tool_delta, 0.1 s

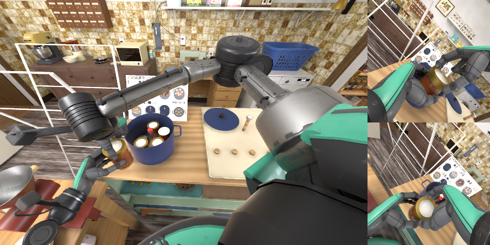R -221 326 236, -5 100 -3, -39 1 92, 61, tips 14 7 124, 23 84 125, 6 83 125, -10 43 56, -22 42 51. L -222 373 233, 77 13 62, 63 1 -78, 56, tips 16 -12 124, 21 -82 126, 4 -84 125, -12 -84 122, -28 -80 109. Base. Head -32 42. Camera 596, 0 68 73, 100 -1 0

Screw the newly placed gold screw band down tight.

R501499498497501556485t504537493i499480497m500483496r500499500l500500500 L500500500500500500485t502455486i499524496m500515497r501507500l500500500 B500500500
